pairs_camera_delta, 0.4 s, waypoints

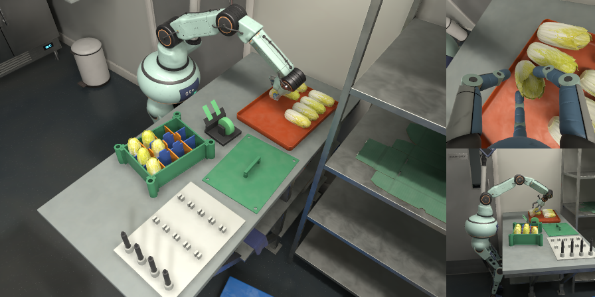R 258 -289 1676, -11 -4 99, 70 70 11, 47, tips 0 -28 145, 29 15 146, -30 15 146. Base. Camera 1152, 1 -67 -74

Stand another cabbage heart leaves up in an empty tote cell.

position x=-2 y=-11 z=+0 rotation rx=-5.7 ry=+1.7 rz=-1.6 grip=-17 thumb thumb_x=+0 thumb_y=+3 thumb_z=-1 index index_x=-10 index_y=-4 index_z=-3 middle middle_x=+10 middle_y=-3 middle_z=-3 | base forward=+0 left=+0 turn_left=+0.0
